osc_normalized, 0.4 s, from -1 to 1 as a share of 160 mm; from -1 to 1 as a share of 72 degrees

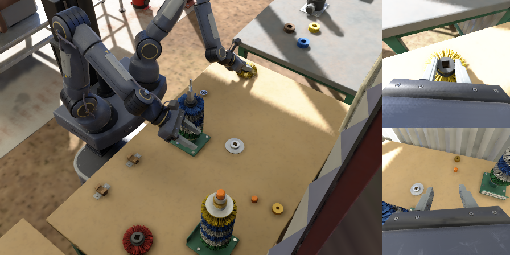R 549 -129 949, 73 31 -61, 39 -92 0, 55. L 409 486 759, 35 71 -61, 89 -45 0, 36. Base. Camera 971 -731 1894, -37 52 -77, 81 59 0

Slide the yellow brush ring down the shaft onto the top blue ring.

[0.001, 0.002, 0.000, 0.000, 0.000, 0.000, 0.00, 0.010, -0.119, 0.301, 0.002, -0.003, -0.047, 0.54, 0.000, 0.000, 0.000]
